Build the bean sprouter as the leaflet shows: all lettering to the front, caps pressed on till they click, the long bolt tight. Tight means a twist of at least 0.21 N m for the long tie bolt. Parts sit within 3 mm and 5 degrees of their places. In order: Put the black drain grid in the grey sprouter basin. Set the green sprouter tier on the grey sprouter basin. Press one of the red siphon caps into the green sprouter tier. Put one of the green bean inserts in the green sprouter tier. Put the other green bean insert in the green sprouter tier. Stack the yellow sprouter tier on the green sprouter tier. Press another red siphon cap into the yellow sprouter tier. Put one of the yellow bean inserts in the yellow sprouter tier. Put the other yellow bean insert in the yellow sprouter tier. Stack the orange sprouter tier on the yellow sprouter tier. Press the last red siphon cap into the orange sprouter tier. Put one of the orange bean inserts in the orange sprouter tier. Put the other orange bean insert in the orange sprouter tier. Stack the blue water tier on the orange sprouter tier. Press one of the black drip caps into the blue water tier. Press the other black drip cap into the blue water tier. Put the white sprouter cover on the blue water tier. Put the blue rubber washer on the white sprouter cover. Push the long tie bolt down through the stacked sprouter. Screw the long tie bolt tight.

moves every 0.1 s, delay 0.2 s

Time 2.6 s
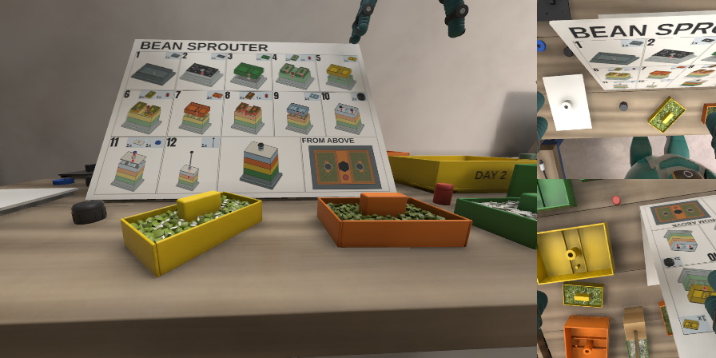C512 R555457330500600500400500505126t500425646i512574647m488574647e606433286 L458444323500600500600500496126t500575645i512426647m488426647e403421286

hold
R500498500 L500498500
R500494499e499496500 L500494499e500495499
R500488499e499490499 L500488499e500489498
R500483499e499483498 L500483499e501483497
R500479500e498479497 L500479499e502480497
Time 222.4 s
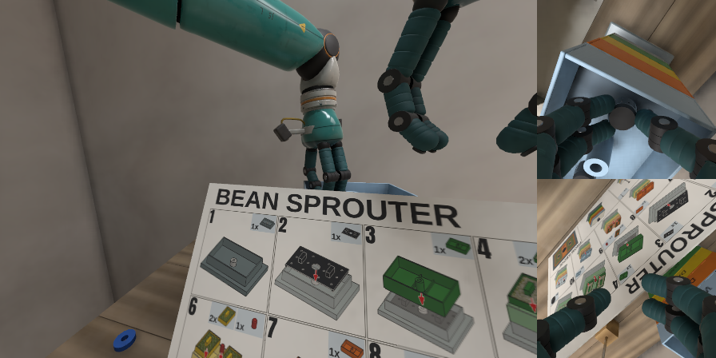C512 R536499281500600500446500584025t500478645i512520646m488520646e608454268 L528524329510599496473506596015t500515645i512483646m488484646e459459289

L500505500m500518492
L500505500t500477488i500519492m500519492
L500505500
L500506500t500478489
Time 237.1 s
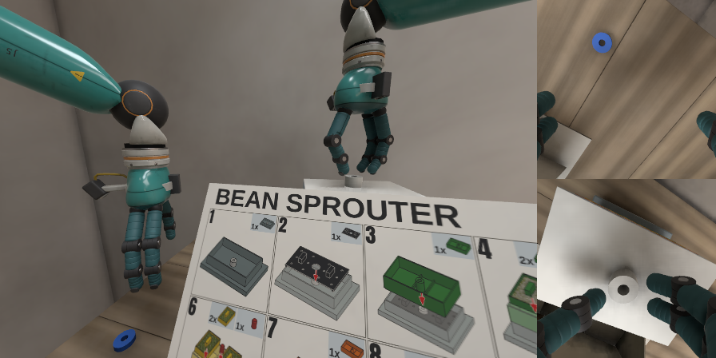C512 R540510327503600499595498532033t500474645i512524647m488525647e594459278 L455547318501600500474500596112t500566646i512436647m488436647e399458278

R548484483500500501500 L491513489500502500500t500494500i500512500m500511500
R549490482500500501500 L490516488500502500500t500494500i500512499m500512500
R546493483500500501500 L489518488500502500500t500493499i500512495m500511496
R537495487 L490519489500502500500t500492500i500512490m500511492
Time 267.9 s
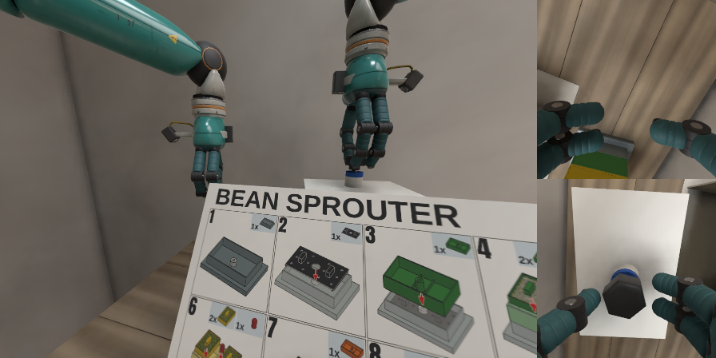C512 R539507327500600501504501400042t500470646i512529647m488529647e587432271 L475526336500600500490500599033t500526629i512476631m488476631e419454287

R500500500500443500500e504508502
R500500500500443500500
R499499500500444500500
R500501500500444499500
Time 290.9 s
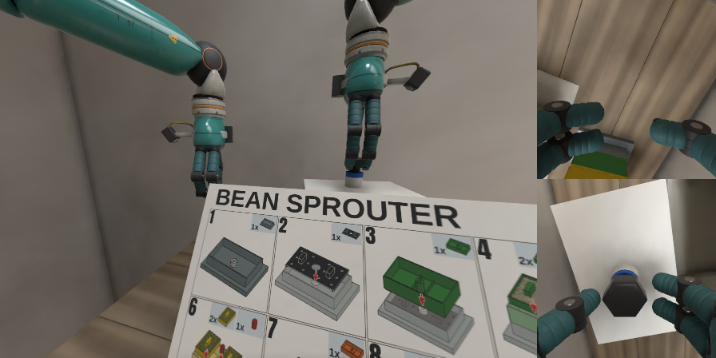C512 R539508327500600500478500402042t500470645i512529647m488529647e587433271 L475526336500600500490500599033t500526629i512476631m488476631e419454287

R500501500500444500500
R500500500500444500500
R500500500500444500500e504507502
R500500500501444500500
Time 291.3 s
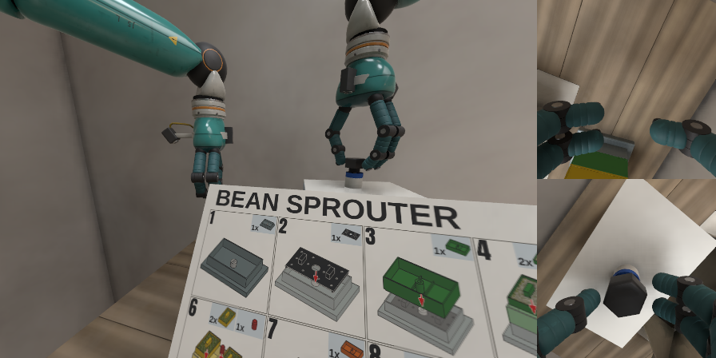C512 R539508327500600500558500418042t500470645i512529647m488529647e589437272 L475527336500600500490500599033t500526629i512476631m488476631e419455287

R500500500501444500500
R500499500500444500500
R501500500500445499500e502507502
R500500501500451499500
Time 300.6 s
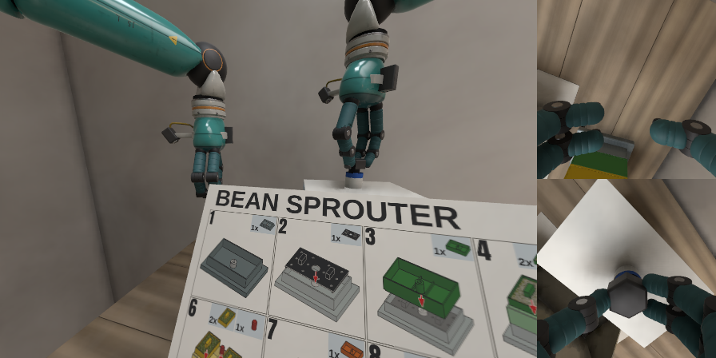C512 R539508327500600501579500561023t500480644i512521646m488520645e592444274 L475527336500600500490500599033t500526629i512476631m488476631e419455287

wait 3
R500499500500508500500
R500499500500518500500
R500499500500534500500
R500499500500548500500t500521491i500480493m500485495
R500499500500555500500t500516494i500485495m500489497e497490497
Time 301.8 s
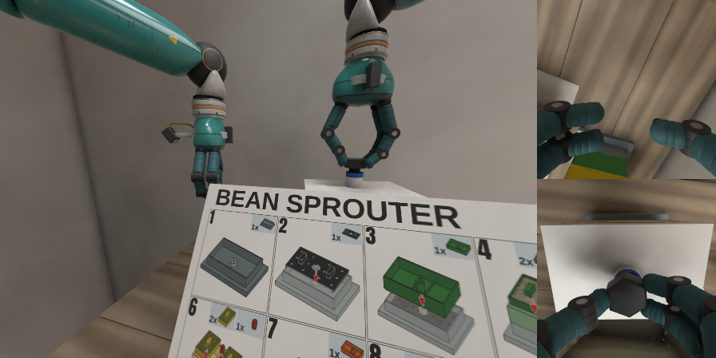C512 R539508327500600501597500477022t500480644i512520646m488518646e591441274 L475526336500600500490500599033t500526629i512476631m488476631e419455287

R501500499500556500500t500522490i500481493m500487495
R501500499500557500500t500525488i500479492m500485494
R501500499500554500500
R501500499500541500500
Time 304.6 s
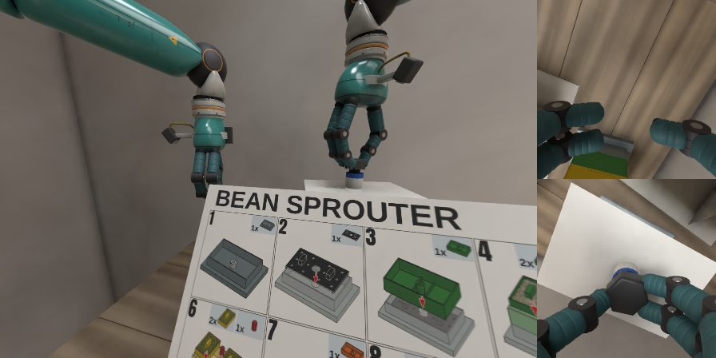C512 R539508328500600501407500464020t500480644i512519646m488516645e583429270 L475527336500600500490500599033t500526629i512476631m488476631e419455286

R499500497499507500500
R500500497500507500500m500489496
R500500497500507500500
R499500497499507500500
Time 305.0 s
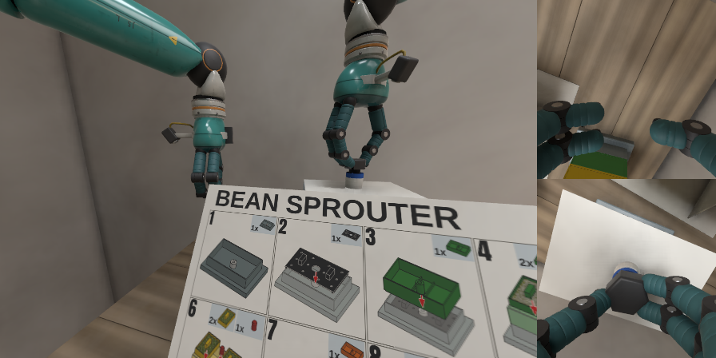C512 R539508328500600501403500475020t500480644i512519646m488515645e582428270 L475527336500600500490500599033t500526629i512476631m488476631e419455286

R499500497499507500500
R499500497500507500500
R499500497500507500500
R499500496499507500500
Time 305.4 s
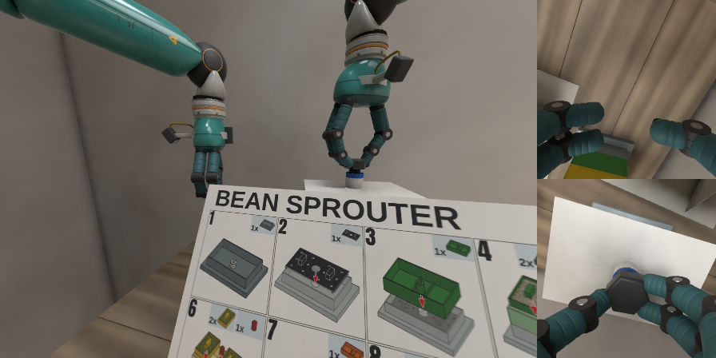C512 R539508328500600501401500485019t500481644i512519646m488515645e582427269 L475527336500600500490500599033t500526629i512476631m488476631e419455286

R499500496499507499500
R500500500500499500500
hold
hold
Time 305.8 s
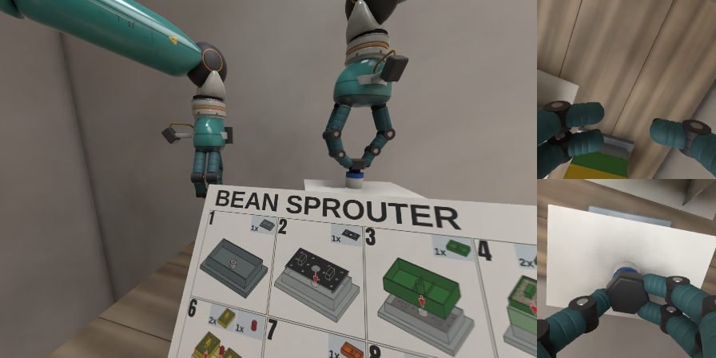C512 R539508328500600501400500495019t500481644i512519646m488515645e581427269 L475527336500600500490500599033t500526629i512476631m488476631e419455286

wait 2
Rt500519492i500484495m500492498
Rt500506498i500494499m500497500
Rt500499500i500501500m500501500
Rt500498500i500502500m500502500
Rt500497500i500503500m500503500
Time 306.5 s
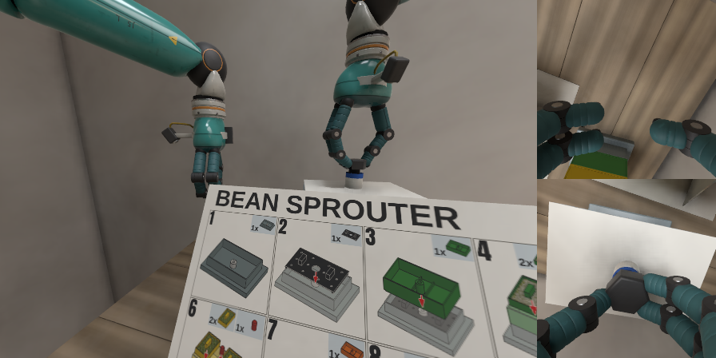C512 R539508328499600501400499491021t500480644i512520647m488516645e582427269 L475527336500600500490500599033t500526629i512476631m488476631e419455287

R500500498t500497500i500504500m500504500
Rt500490500i500508500m500513500
Rt500490501m500515501
Rt500494501i500505500m500510501
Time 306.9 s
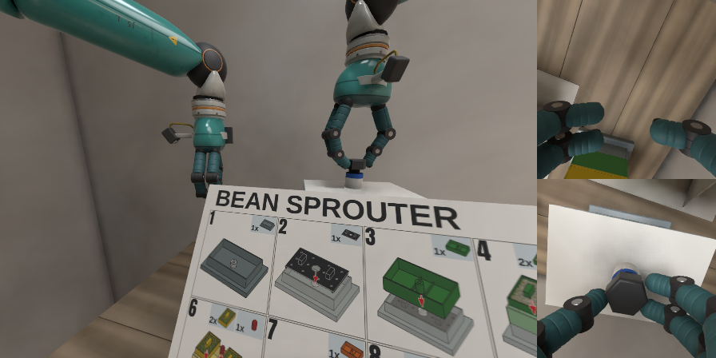C512 R539508328499600501400500491029t500476645i512524647m488520645e582427269 L475527336500600500490500599033t500526629i512476631m488476631e419455287

Ri500503500m500504501
R500498500
R500490500
R499480499
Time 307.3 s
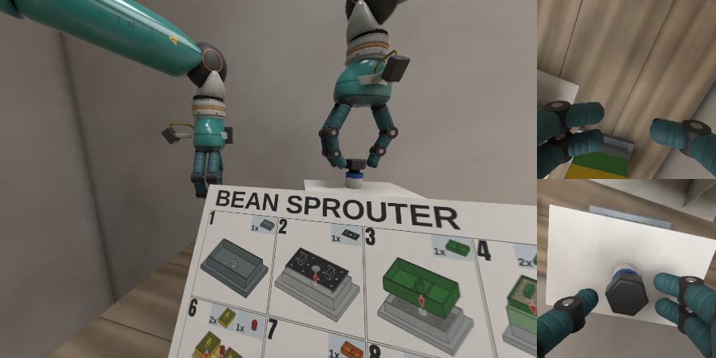C512 R539508328500600501400500491046t500468645i512530647m488531647e582427269 L475527336500600500490500599033t500526629i512476631m488476631e419455287

R497472493
R495469484
R492469474
R490472466
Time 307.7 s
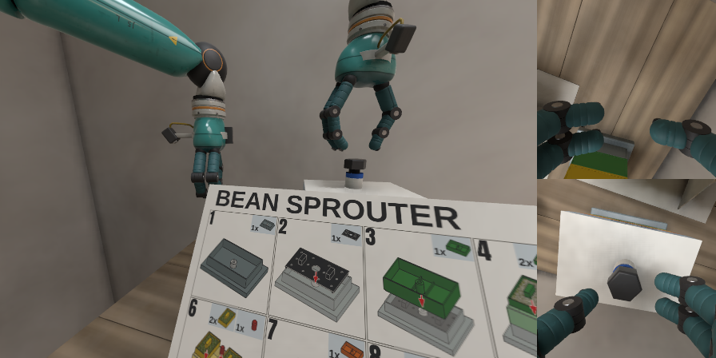C512 R538499326499600501400499491046t500468646i512531647m488531647e582424267 L475527336500600500490500599033t500526629i512476631m488476631e419455287

R488477462
R489483464
R491489471
R494495480
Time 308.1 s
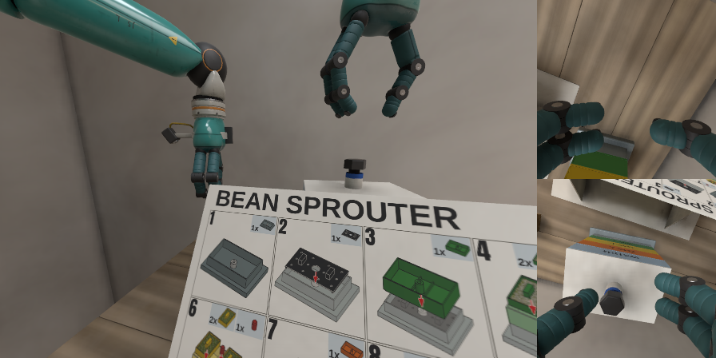C512 R534488311499600502400500491046t500468646i512531647m488531647e585416258 L475527336500600500490500599033t500526629i512476631m488476631e419455287

R497499490
R499500497
hold
hold
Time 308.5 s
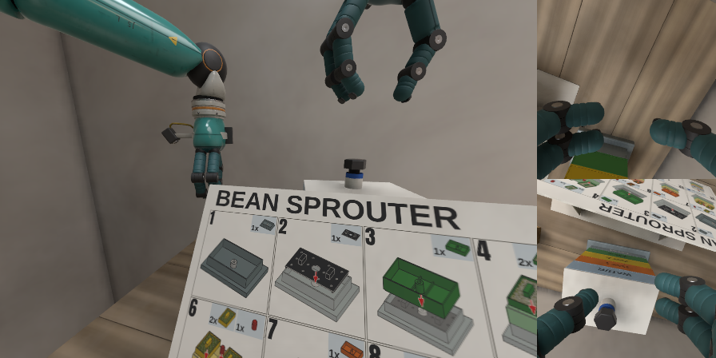C512 R532486304499600501400499492046t500468646i512531647m488531647e587412254 L475527336500600500490500599033t500526629i512476631m488476631e419455287

R500500500
hold
hold
hold
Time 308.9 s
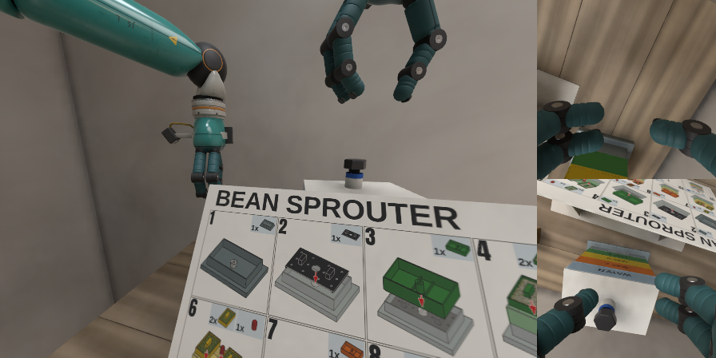C512 R532486304499600501400499492046t500468646i512531647m488531647e587412254 L475527336500600500490500599033t500526629i512476631m488476631e419455287

hold
hold
hold
hold
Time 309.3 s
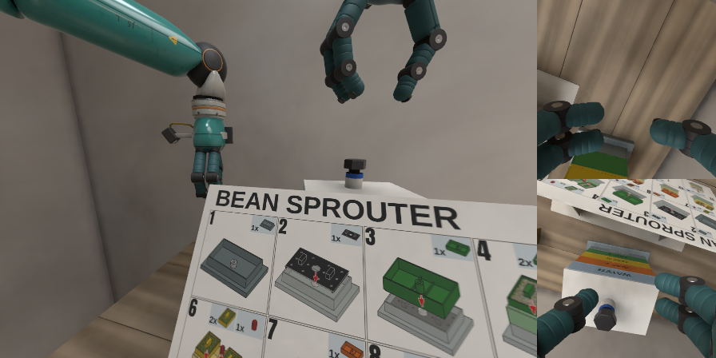C512 R532486304499600501400499492046t500468646i512531647m488531647e587412254 L475527336500600500490500599033t500526629i512476631m488476631e419455287

done
